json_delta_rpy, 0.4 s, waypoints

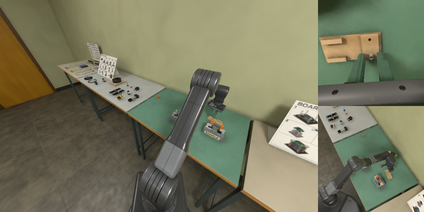R 559 -427 32, 0 0 -100, 74 67 0, 21. Base. Camera -81 -2 618, 79 1 -61, 1 -100 0

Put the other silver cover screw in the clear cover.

{"arm": {"position": {"x": 0.3, "y": 1.3, "z": -1.4}, "rotation": {"roll": -0.1, "pitch": -0.1, "yaw": -0.2}}, "base": {"forward": -0.2, "left": 0.0, "turn_left": 0.0}}
